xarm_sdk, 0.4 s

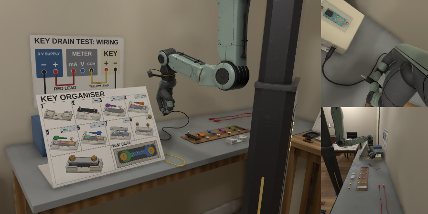R 345 -135 915, -42 18 -89, 65 -62 -44, 0, tips 22 43 128, 25 66 131, 8 54 76, -13 51 67. Base. Camera -212 1064 1265, 43 -87 -23, -89 -45 3
arm.set_servo_cartesian([345.4, -134.8, 914.7, -153.6, 8.3, 50.3])
arm.set_gripper_position(0)
arm.move_thumb(22.3, 42.9, 128.4)
arm.move_index(25.1, 66.0, 131.2)
arm.move_middle(8.0, 53.7, 76.2)
arm.move_ring(-13.4, 51.3, 67.5)
base.move(0.0, 0.0, 0.0)

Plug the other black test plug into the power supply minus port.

arm.set_servo_cartesian([377.6, -65.6, 923.4, -148.2, 5.2, 34.8])
arm.set_gripper_position(2)
arm.move_thumb(26.1, 65.0, 115.4)
arm.move_index(29.7, 43.2, 114.2)
arm.move_middle(7.9, 53.8, 76.8)
arm.move_ring(-13.4, 51.0, 68.0)
base.move(0.1, 0.0, 0.0)
